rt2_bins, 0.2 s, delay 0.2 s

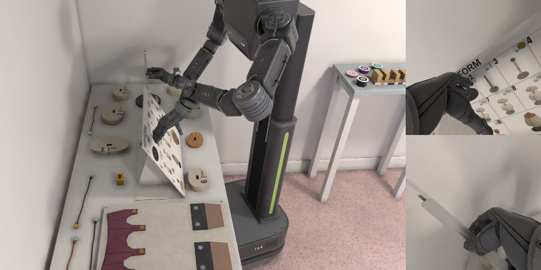R 370 -455 173, 98 -19 5, -19 -98 0, 17, tips 12 24 105, 17 54 105, 4 54 105, -10 53 103, -23 50 92. L 446 148 235, 0 0 -100, -100 0 0, 81, tips 13 10 103, 18 -89 104, 3 -90 105, -11 -90 102, -24 -88 86. Base. Camera 773 1267 1124, -31 -74 -60, -93 36 4

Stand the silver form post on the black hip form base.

0 128 128 128 128 128 128 247 128 128 128 128 128 128 128 128 128 128 128 128 128 128 128 128 128 128 128 128 128 0 128 128 128 128 128 128 128 128 128 128 128 128 128 128 128 128 128 128
